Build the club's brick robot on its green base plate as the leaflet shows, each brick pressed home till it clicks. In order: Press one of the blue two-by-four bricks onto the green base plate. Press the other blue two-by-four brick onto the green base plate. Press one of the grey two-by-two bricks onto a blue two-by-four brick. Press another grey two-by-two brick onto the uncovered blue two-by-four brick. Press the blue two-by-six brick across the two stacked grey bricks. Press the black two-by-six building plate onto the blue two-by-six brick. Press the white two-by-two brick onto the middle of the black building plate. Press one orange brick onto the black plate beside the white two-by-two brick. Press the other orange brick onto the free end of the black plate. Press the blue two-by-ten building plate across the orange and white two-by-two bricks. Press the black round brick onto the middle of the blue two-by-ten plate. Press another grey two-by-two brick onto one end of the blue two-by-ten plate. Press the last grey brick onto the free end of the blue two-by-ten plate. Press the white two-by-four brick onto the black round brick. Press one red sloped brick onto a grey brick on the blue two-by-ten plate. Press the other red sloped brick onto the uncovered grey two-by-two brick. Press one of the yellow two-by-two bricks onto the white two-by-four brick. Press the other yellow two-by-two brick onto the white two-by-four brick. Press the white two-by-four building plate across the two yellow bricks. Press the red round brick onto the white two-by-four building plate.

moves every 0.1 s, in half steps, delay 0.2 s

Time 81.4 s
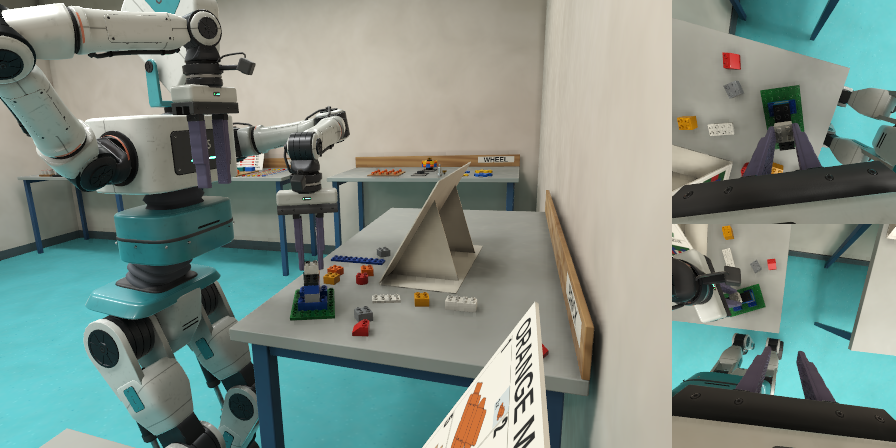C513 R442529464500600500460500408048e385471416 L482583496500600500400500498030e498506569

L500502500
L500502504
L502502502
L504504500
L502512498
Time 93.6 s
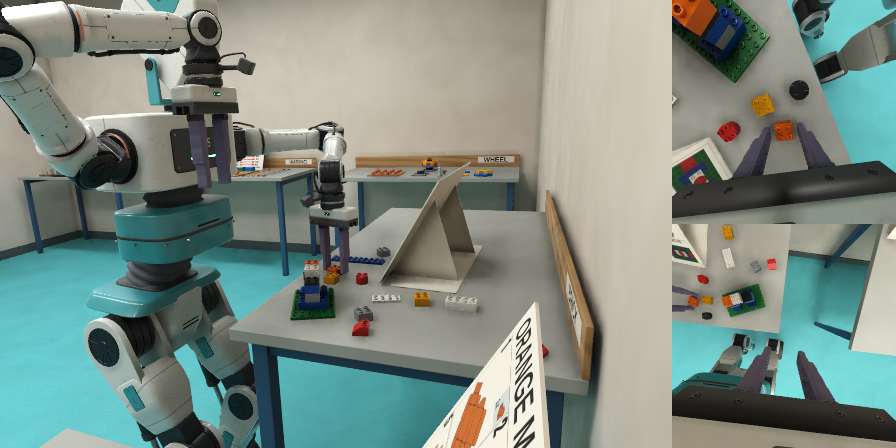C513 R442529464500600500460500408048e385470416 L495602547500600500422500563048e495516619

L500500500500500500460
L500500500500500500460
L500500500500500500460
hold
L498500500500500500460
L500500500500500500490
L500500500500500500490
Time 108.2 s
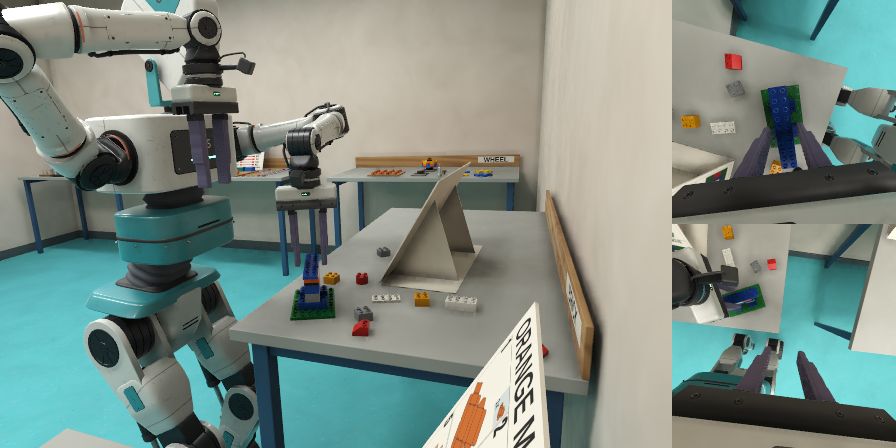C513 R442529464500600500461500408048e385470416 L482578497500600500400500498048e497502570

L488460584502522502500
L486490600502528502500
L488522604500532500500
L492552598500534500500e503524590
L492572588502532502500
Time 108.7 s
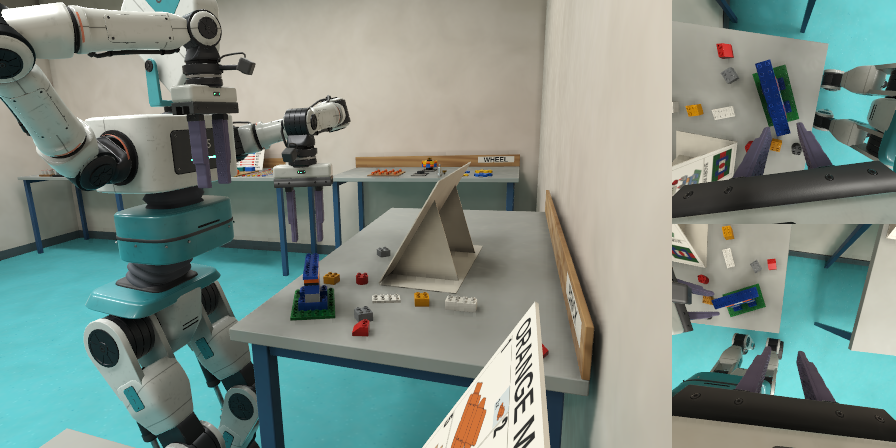C513 R442529464500600500461500408048e385470416 L479572519501600499402501519048e499500591

L495578575502526502500
L498576565502518500500
L497564545
L497546525500502500500
L499528508
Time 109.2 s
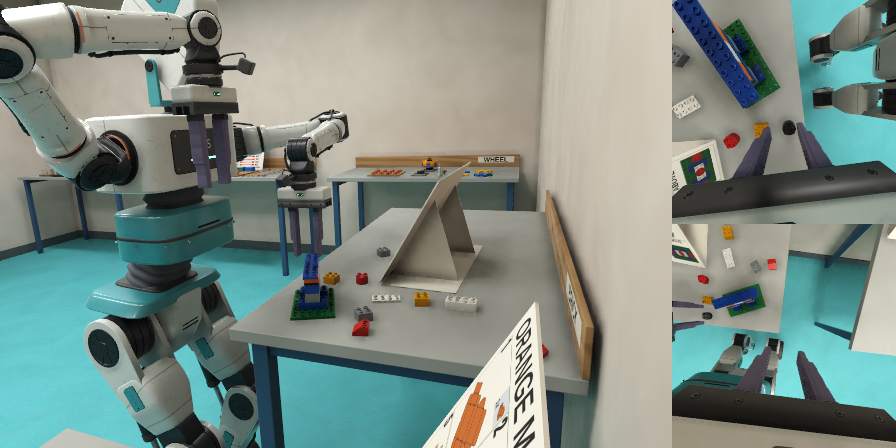C513 R442529464500600500460500408048e385470416 L478592538500600500408500539048e498510609

L500516502
hold
L500502500
hold
hold
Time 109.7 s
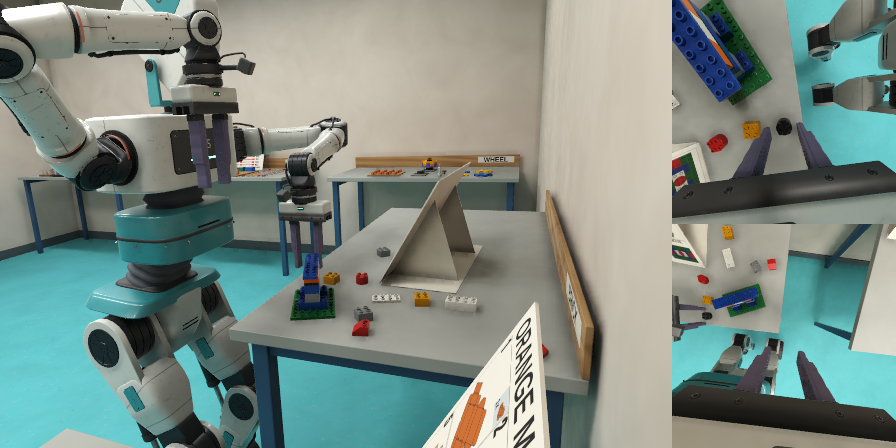C513 R442529464500600500460500408048e385470416 L478596539500600500408500539048e498512610

L500510500
L500518500
L500516500
L500508500
hold
hold
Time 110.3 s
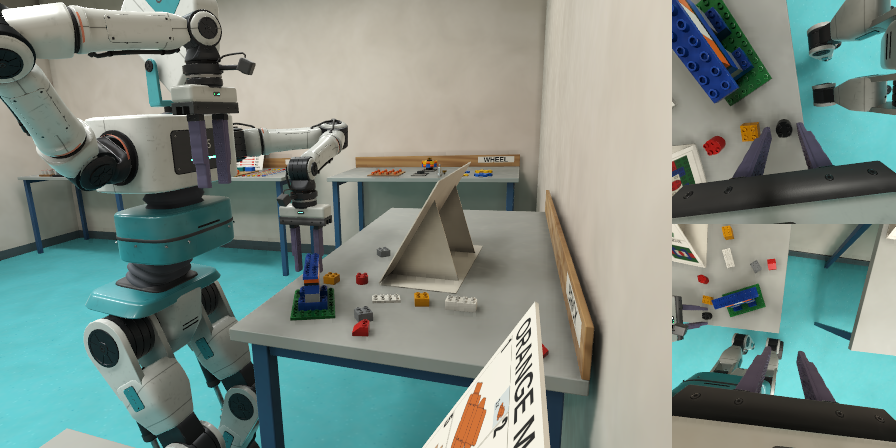C513 R442529464500600500461500408048e385470416 L478599539500600500408500539048e498514609

L500500500500500500460
L500500500500500500460
L500500500500500500460
hold
L500500500500500500460
L500500500500500500475
hold
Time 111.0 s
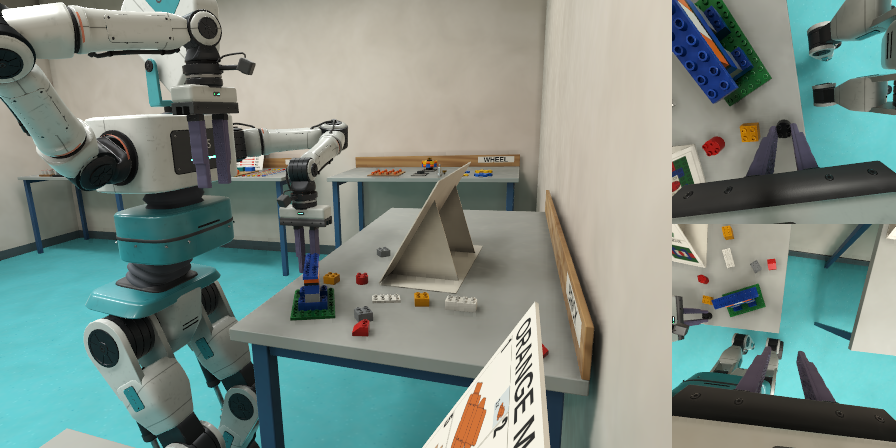C513 R442529464500600500461500408048e385470416 L478599539500600500408500539025e498514609

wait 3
L498474496
L495444489500496500500e501464492
L483420474500488500500e503452473
L475406457500480500500e502446451
L475406441502474502500
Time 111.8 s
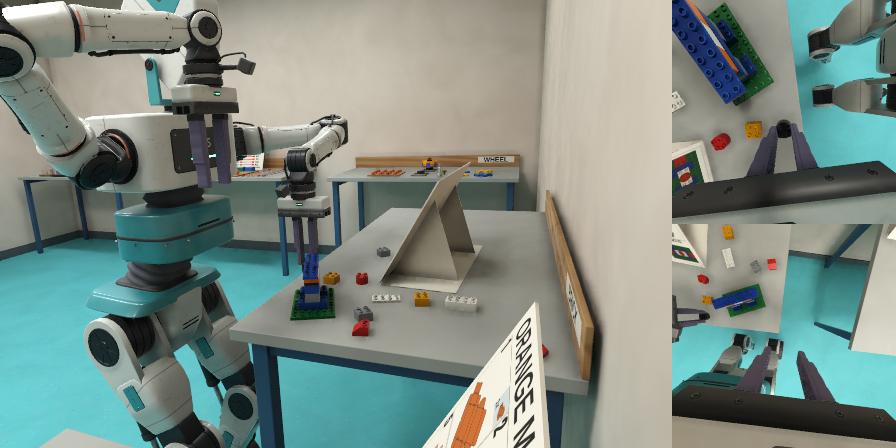C513 R442529464500600500461500408048e385470416 L476588536501600499406501535025e499508607

L481414426502470502500
L499434411500468500500
L520456399498470500500
L538478393498474500500
L544494398498480500500
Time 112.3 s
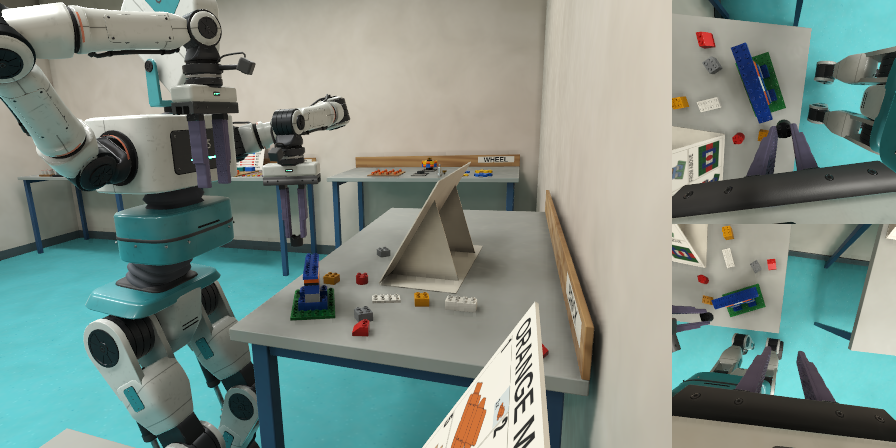C513 R442529464500600500460500408048e385470416 L475567511500600500400500506025e498496585

L535512423498490498500
L525524453
L514526478498500498500
L505522493
L502516500
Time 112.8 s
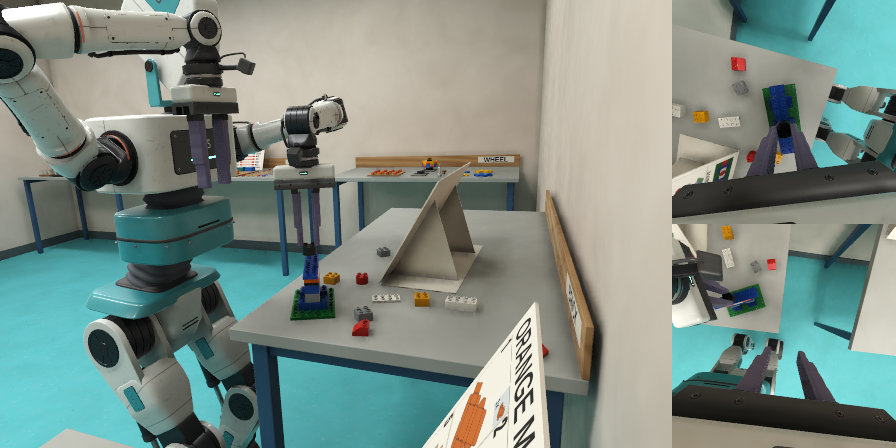C513 R442529464500600500461500408048e385470416 L482570496500600500400500499025e496499570

L500510502
hold
hold
hold
L502504500
L502510500
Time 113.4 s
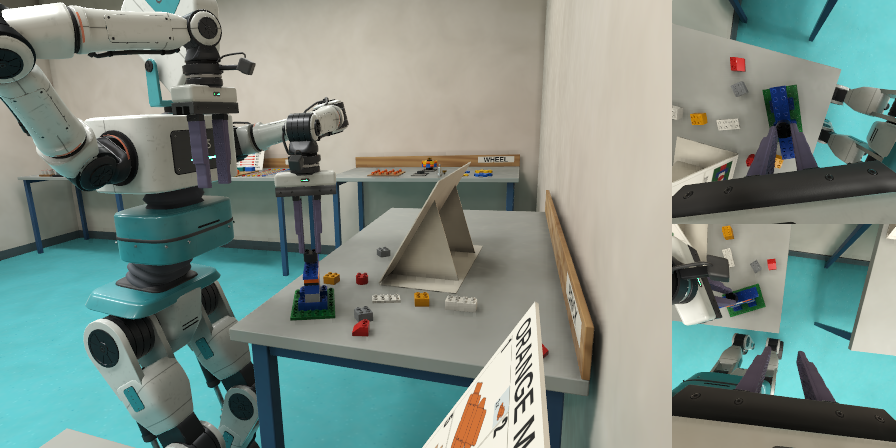C513 R442529464500600500460500408048e385470416 L482573496500600500400500499025e497500570

hold
L500504502
L500502500
L500500498
L498500498
L496502500
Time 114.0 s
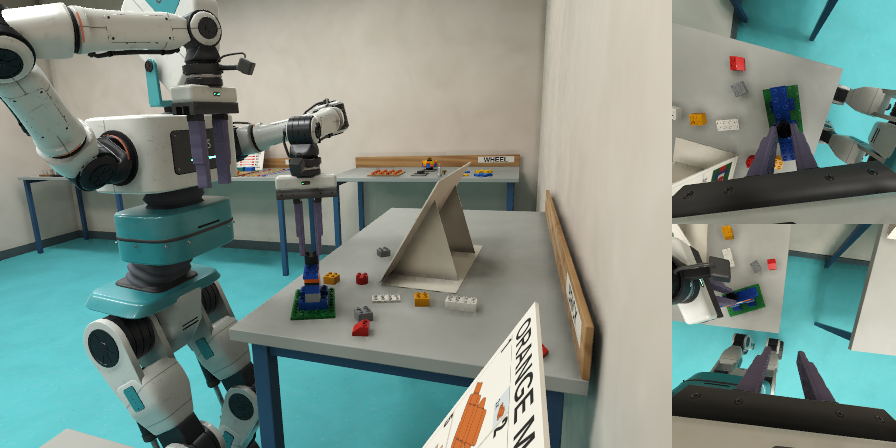C513 R442529464500600500460500408048e385470416 L483574496500600500400500499025e497501570

L498510500
L500520500
hold
L502514502
hold
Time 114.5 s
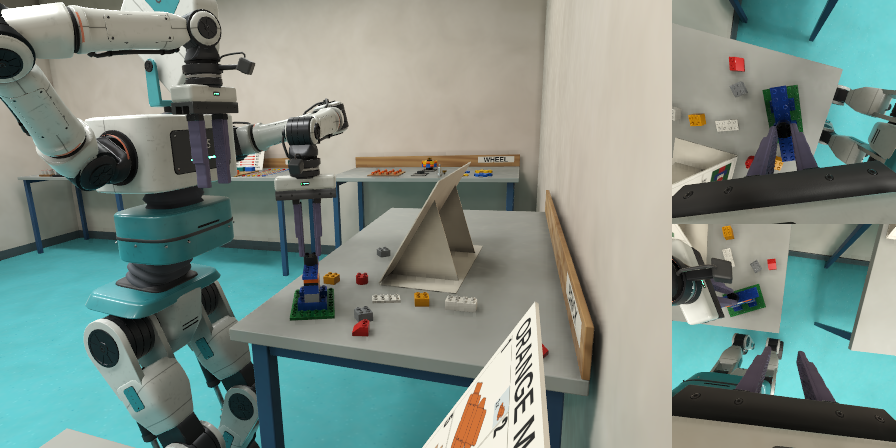C513 R442529464500600500461500408048e385470416 L482575496500600500400500499025e497501570

hold
L502506502
L502500500500500500523
hold
L500498500
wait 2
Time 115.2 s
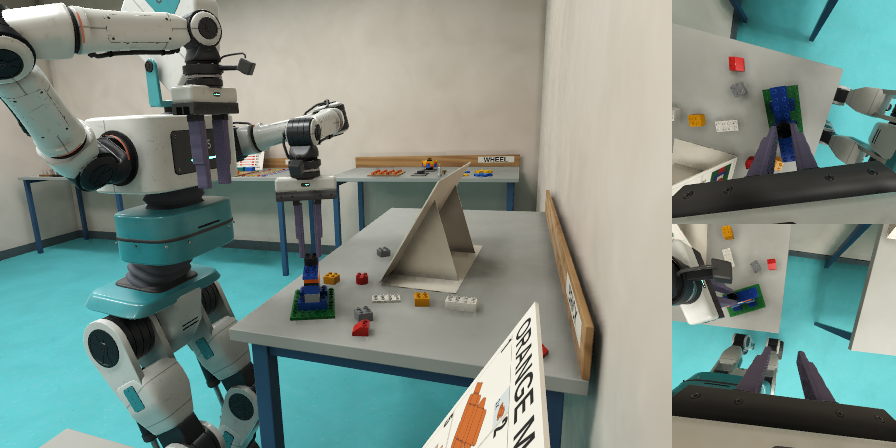C513 R442529464500600500460500408048e385471416 L483575496500600500400500499025e497501570

hold
hold
hold
L508482515
L520468536
L538480566500496502500e510486569
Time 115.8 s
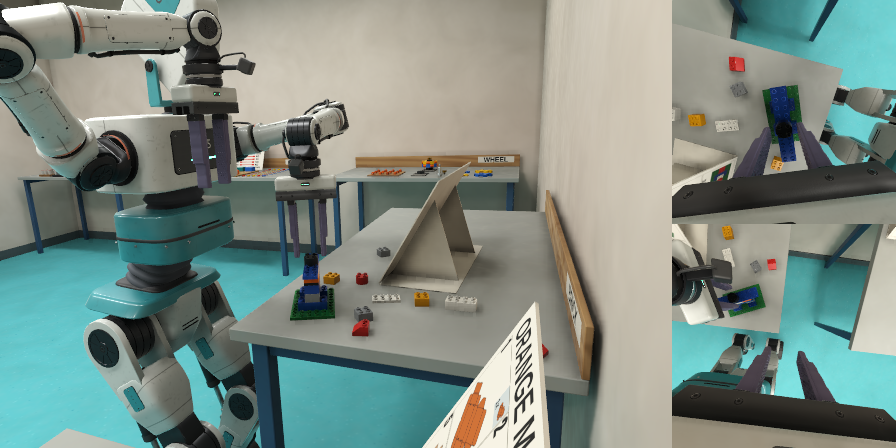C513 R442529464500600500460500408048e385470416 L483574497500600500400500499048e497501571

L553504592502494502500
L559520606502490500500
L559526608500488500500
L559528606500488500500
L559530606502486500500
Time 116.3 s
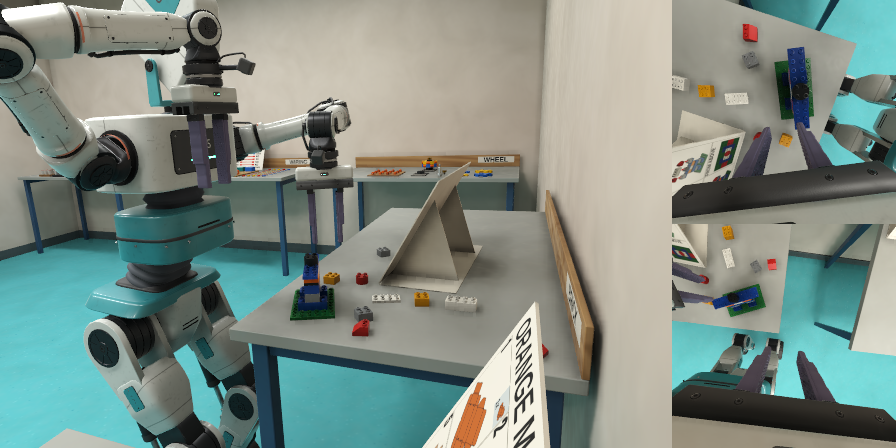C513 R442529464500600500461500408048e385470416 L497574522500600499400500492048e499501597

L559530606502484500500e479516591
L559528606502484500500e472516590
L559526606502486500500e469516580
L561528606502486500500e467520574
L561528606500486500500e465518565
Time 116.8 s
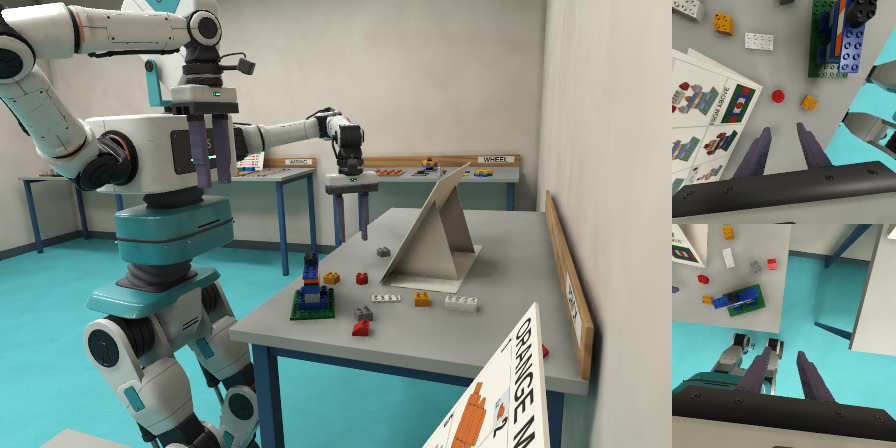C513 R442529464500600500461500408048e385470416 L511581548500600500402500479048e492507624

L559528606500488500500
L557530602
L554534594502496500500
L541534570
L525532541
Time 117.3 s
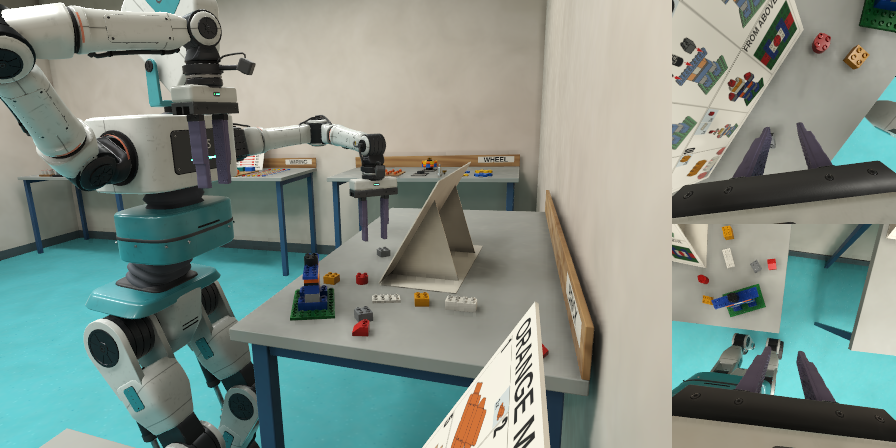C513 R442529464500600500460500408048e385470416 L529591580499600499405499469048e483512639

L510524517
L502514504
hold
hold
hold
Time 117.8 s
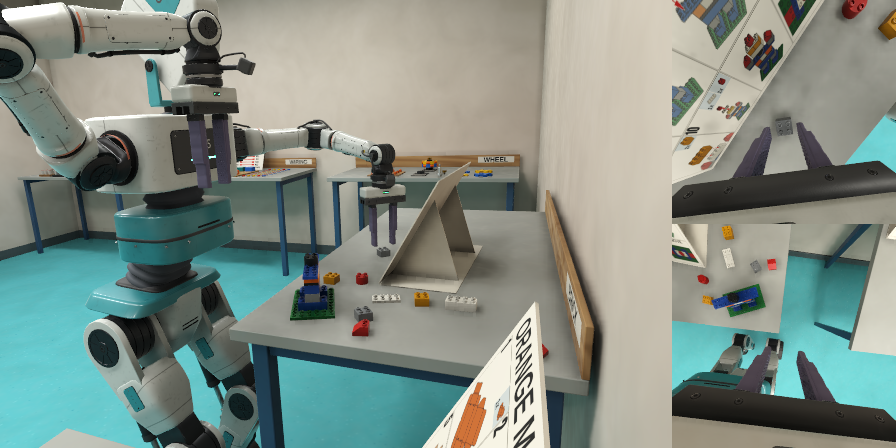C513 R442529464500600500460500408048e385470416 L532596586499600500405499469048e482514640

L500518498
L500532498
L500530500
L500518500500500498500
L500508500
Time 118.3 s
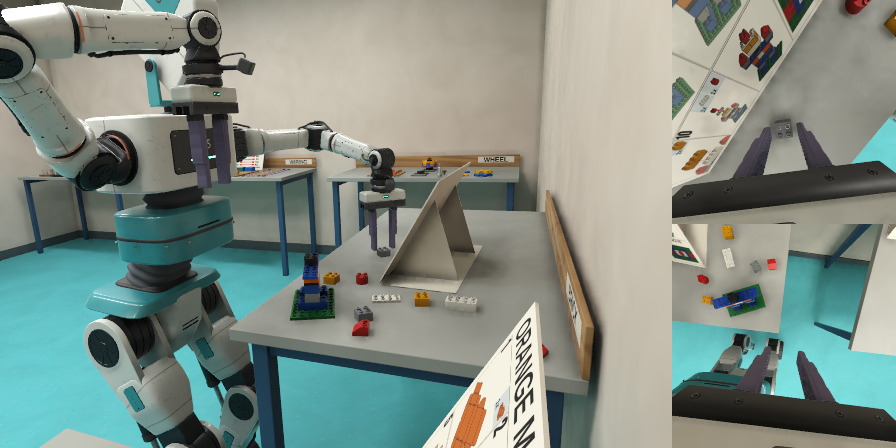C513 R442529464500600500461500408048e385470416 L532601585499600500405499469048e483515639

hold
hold
L500500500500500500460
L500500500500500500460
L500500500500500500460
hold
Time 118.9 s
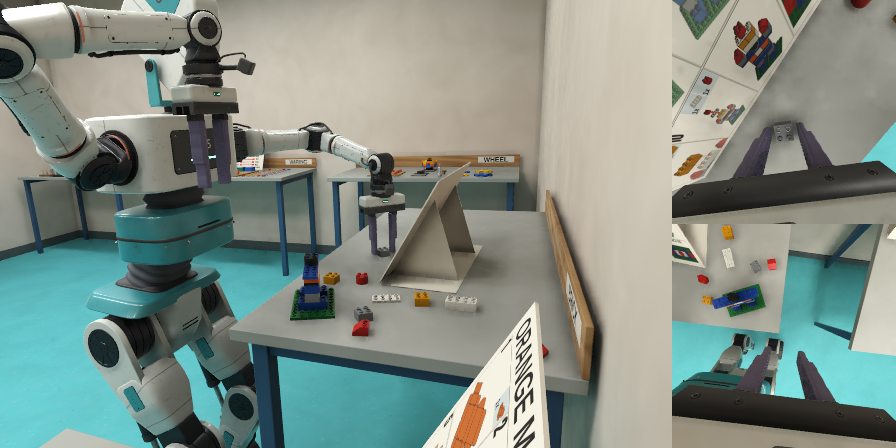C513 R442529464500600500461500408048e385470416 L532602585500600500405500469048e483516639

L500500500500500500467
hold
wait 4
L490482483
L475464463e505482491
L456456437500504500500
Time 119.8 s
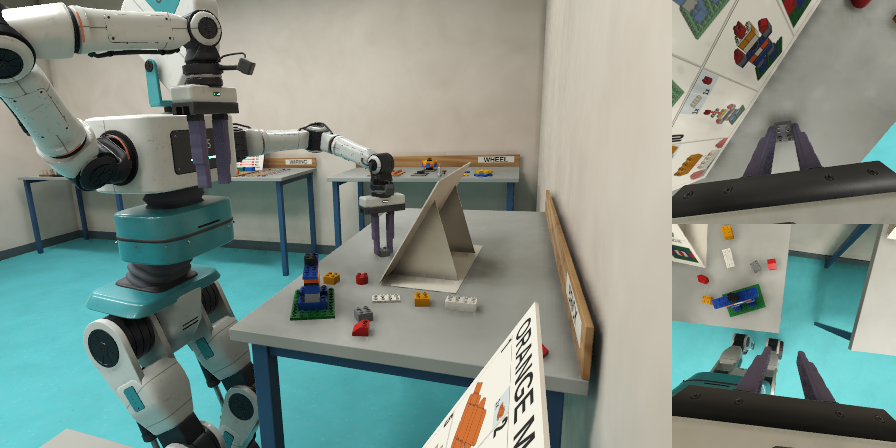C513 R442529464500600500461500408048e385470416 L531601584500600500405500469030e483515639

L442456416500508502500
L437458407500512502500
L434460403500514502500
L432460401500516500500
L432462401498518500500e533476436
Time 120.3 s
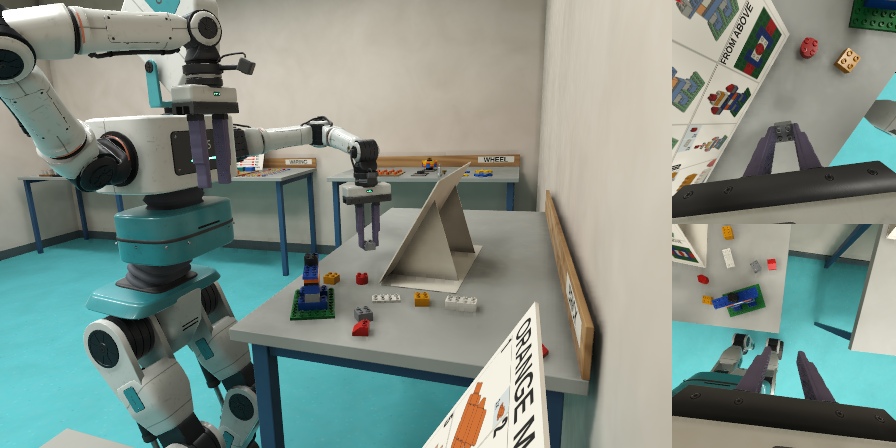C513 R442529464500600500460500408048e385471416 L514588559500600501402500478030e489510631

L434462403498518502500e531472426
L434460403498516502500e528472418
L434462403500514500500
L434462403500514500500
L434464403498510502500
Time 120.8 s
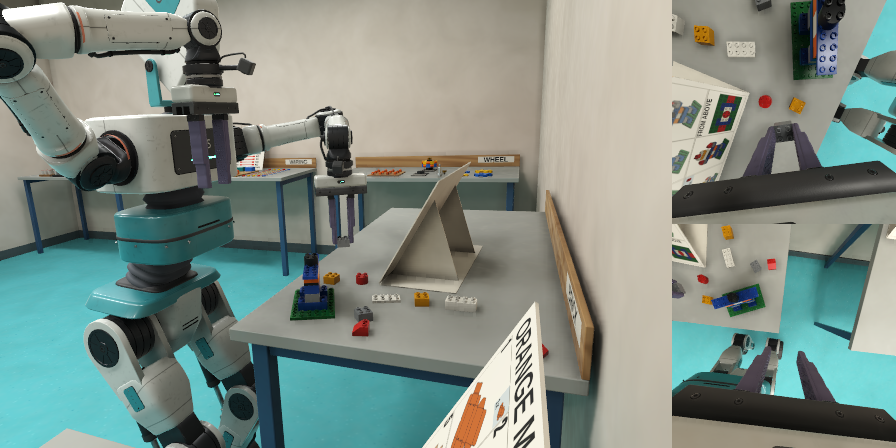C513 R442529464500600500461500408048e385470416 L498578534501600501400501493030e497503609

L437470407498506500500
L451486427498504500500
L466504452
L485516478
L497518494
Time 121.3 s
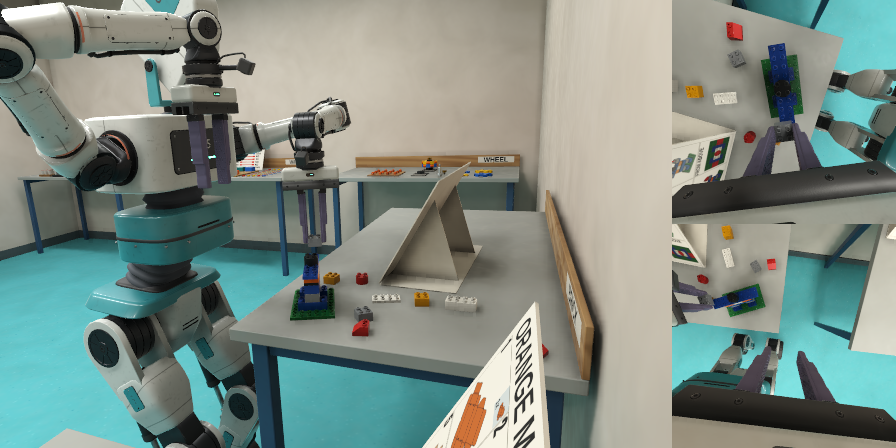C513 R442529464500600500460500408048e385470416 L482573512500600500400500499030e499500586

L500514500e500500500
L500510502
L500504500
hold
hold
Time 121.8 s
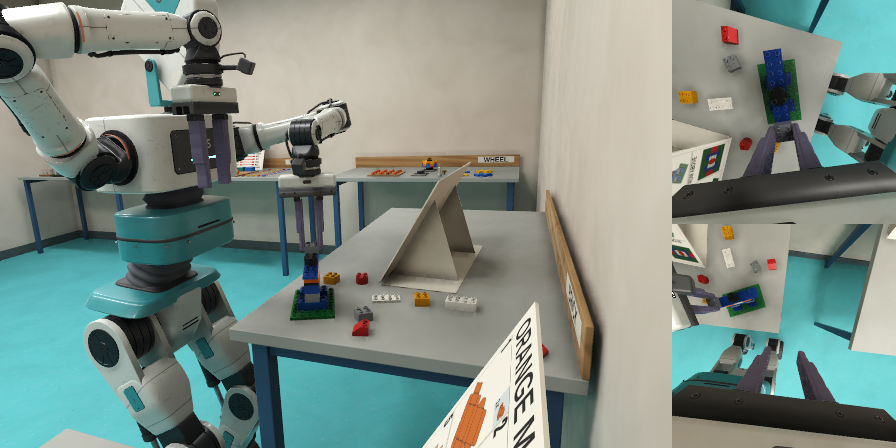C513 R442529464500600500461500408048e385470416 L482576512500600500400500499030e499500585

L502506500
L502510502
L500508502
hold
L500502502
L502502500
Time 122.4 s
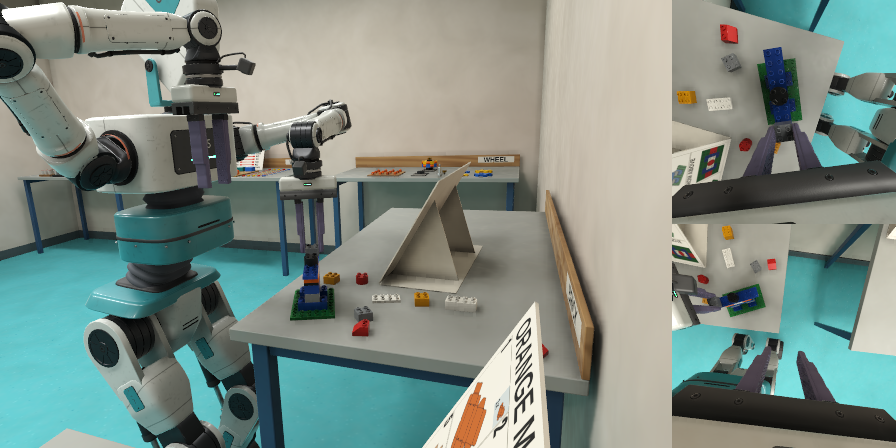C513 R442529464500600500460500408048e385470416 L482577512500600500400500499030e499501585

L500504498
L498506498
L498514498
L498522500
hold
